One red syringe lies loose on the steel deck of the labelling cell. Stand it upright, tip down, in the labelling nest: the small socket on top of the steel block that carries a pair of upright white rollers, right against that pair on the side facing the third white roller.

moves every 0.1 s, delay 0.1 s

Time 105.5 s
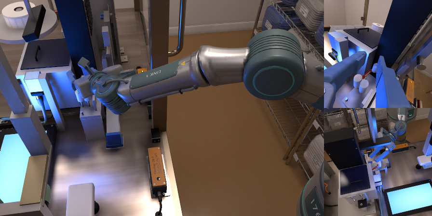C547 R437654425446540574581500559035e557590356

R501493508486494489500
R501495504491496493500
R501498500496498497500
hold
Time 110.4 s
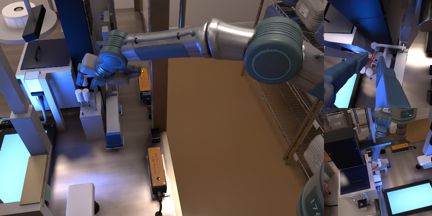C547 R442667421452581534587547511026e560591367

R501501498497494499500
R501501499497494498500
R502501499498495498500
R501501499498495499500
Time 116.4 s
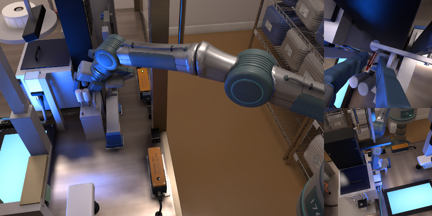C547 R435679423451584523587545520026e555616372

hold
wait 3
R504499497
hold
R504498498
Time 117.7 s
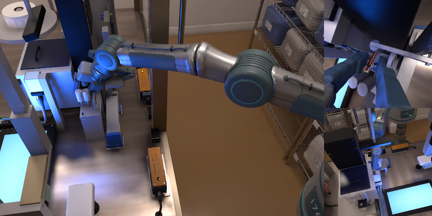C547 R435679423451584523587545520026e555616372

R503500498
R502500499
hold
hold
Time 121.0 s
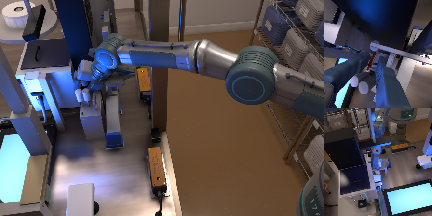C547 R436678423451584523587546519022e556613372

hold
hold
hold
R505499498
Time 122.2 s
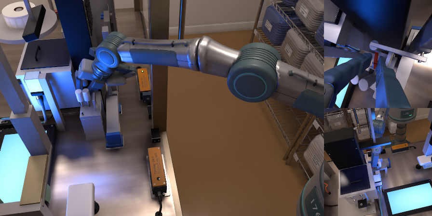C547 R437677423452585522587545519017e556611372

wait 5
R503498499
R502499499
hold
R501500499
R502501499
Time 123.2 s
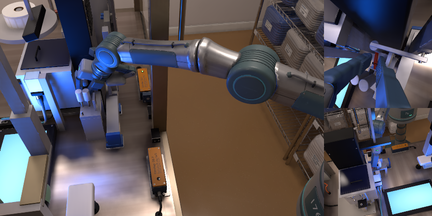C547 R436677423452585523587545519017e556613372

R502502498
R502501498
R502501498
hold
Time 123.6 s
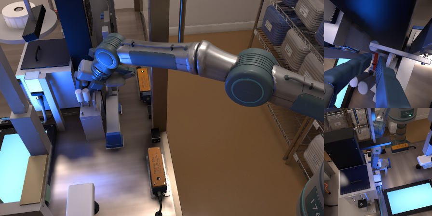C547 R436678423452585522587545519017e555616372

hold
hold
hold
R503499498
hold
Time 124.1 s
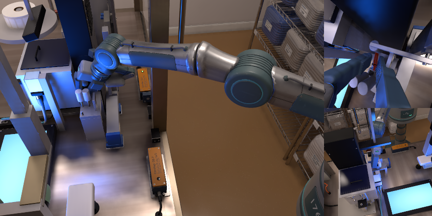C547 R435678423452585522587545519017e555616372

R503500498
R503500498
R503500498
R503499498
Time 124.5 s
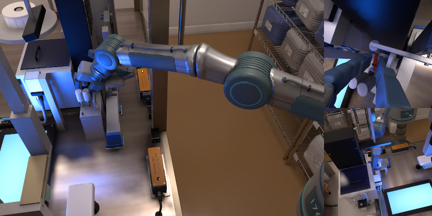C547 R435679423452585522587545519017e555618372

hold
hold
R504498498501500500496
hold
hold
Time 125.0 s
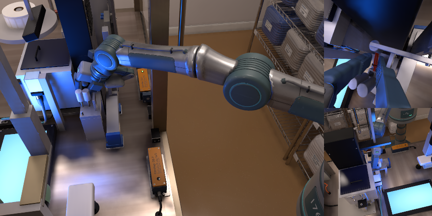C547 R435679423452585523587545520015e555618372

R503498498500500501500
R503498498500500501495
hold
hold
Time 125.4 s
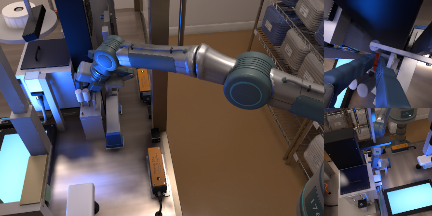C547 R435679423451584523587545520010e555617372

R504499498
hold
hold
hold
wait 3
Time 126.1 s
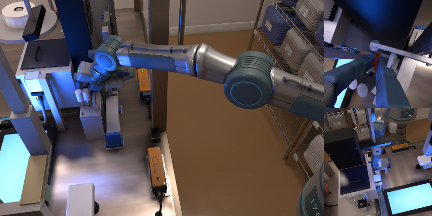C547 R435679423451584523587545520009e555617372

R504498498
R505496497
R505495496499500500500
R505493496499501500500
R505493497
R504492497
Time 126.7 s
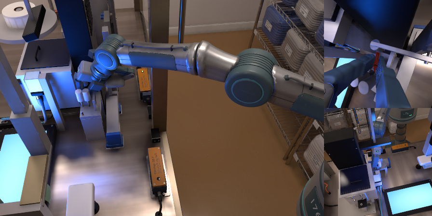C547 R436678422451584523587545519009e555614372

R504491497499500500500
R503492497
R503493497499500501500
R503493496499500501500
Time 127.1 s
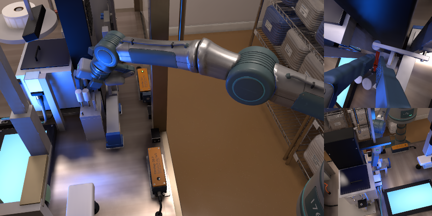C547 R436675422452585522587545518009e555613372

R503491496499501501500
R503492497499501501500
R502495498499501501500
hold
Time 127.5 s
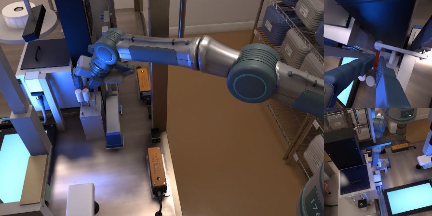C547 R435673421451584521587547516009e556611372

R503499498
hold
hold
hold
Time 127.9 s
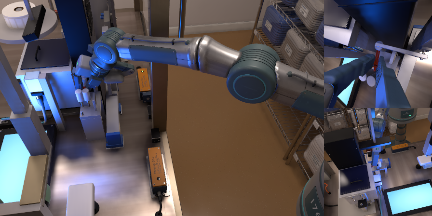C547 R435673421451584521587547516009e556611372

R503495498500500501500
R503493498500501502500
R503491497
R503493497499501501500
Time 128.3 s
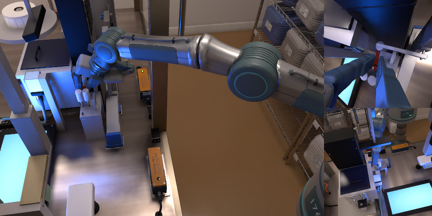C547 R435672421450584521586548515009e556608371

R502492497499501501500
R502493498499502501500
R503492498499502501500
R503492498499502501500
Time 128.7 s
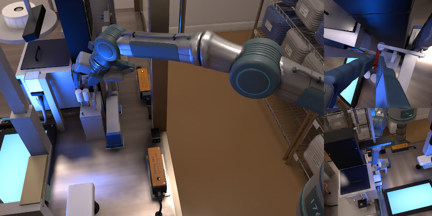C547 R435669420449583521586549513009e557607371

R503492498499502502500
R502492497499502501500
R502492497498502501500
R503493496
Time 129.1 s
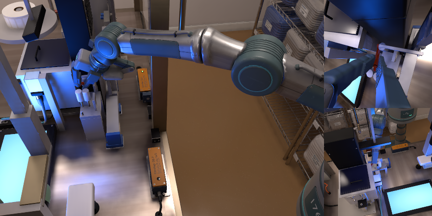C547 R435666420448583521586551509009e557606371

R504492497498501501500
R504492496498501500500
R504493496498501500500
R504495494498500499500
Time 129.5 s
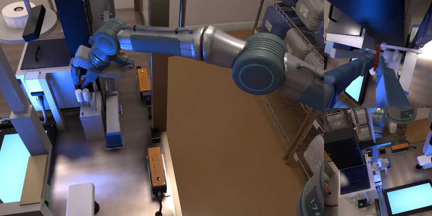C547 R435664419448584519586551506009e557604371

R504494494
R505495493498500499500
R505494493
R505494494
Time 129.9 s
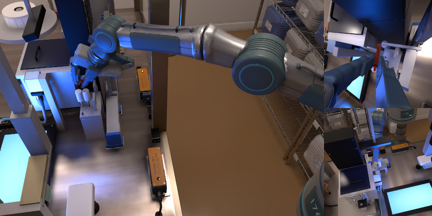C547 R436663417449585517586551505009e557603370

R505494494499500500500
R505494495
R505494495
R505494495
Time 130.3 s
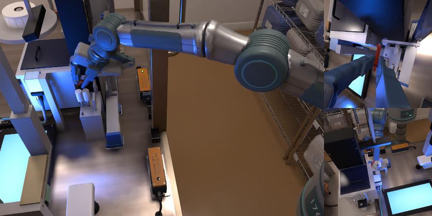C547 R437661416450585516586550504009e558600370

R504493495
R504493495
R504495496
hold
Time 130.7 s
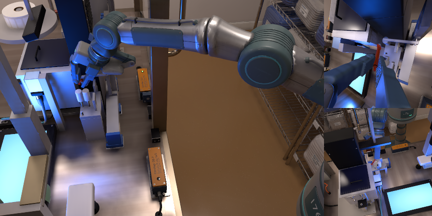C547 R437659414450585516586550504009e559597369

hold
R502498499499500500500
hold
hold
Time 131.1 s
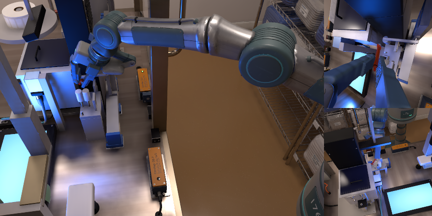C547 R437659414450585515586550504009e559597369

hold
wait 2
R502499499
hold
hold
